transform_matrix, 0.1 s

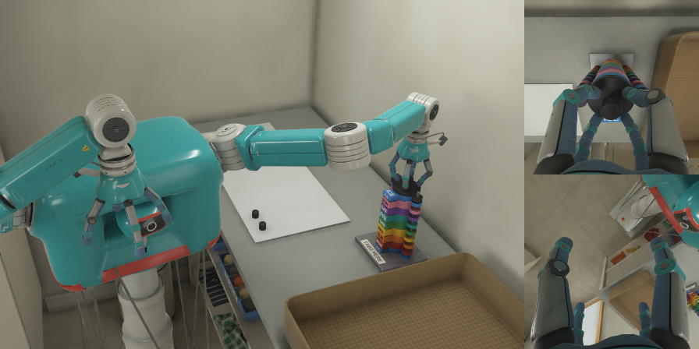R 346 -78 1313, 0 0 -100, 0 100 0, 126, tips 0 -73 123, 72 0 123, 0 72 123, -72 0 123. L 226 709 1108, 0 -1 -100, 80 60 0, 44, tips 0 29 123, 29 0 123, 0 -29 124, -28 0 123. Base. Camera 1149 -239 1925, -74 40 -54, 47 88 0
right matrix: -1.000 0.001 -0.002 0.346 0.001 1.000 0.000 -0.078 0.002 0.000 -1.000 1.313; gripper: 0.126; thumb: 0.000 -0.073 0.123; index: 0.072 0.000 0.123; middle: 0.000 0.072 0.123; ring: -0.072 0.000 0.123
left matrix: -0.597 0.803 -0.002 0.226 0.803 0.597 -0.006 0.709 -0.003 -0.005 -1.000 1.108; gripper: 0.044; thumb: 0.000 0.029 0.123; index: 0.029 0.000 0.123; middle: 0.000 -0.029 0.124; ring: -0.028 0.000 0.123
base: 0.000 0.000 0.000

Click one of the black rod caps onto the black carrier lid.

right matrix: -1.000 0.001 -0.001 0.346 0.001 1.000 0.000 -0.078 0.001 0.000 -1.000 1.313
left matrix: -0.597 0.803 -0.002 0.220 0.803 0.597 -0.006 0.708 -0.004 -0.005 -1.000 1.131; gripper: 0.038; thumb: 0.000 0.025 0.123; index: 0.025 0.000 0.123; middle: 0.000 -0.025 0.124; ring: -0.024 0.000 0.123
